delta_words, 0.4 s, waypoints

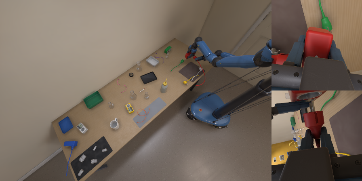R 651 1092 1003, -90 43 7, 44 88 20, 19. L 574 1088 1081, -15 99 4, -31 -8 95, 49. Base. Camera 1257, -8 87 48, 100 9 0

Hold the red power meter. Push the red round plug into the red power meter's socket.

R left 8 up 2 away 19 tipaway 1 close 19 L up 1 close 10 B500500500
